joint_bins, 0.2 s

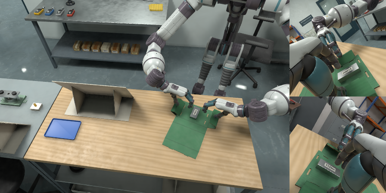R joints 42 33 -31 92 -83 74 114, 630 -86 72, 0 40 -92, -1 92 40, 62, tips 22 11 154, 30 93 155, 6 93 154. L joints 58 45 -59 92 117 -55 -71, 632 80 83, 0 -42 -91, 0 91 -42, 50, tips 21 -23 153, 29 -93 155, 6 -93 154. Torso joints 546. Base. Camera 1416 73 1042, -57 -32 -76, -46 89 -3

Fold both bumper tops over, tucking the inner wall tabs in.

128 128 128 127 128 128 128 115 128 132 128 128 128 128 128 128 128 130 125 126 128 124 129 132 105 128 128 128 128 128 128 128 128 128 128 128 128 128
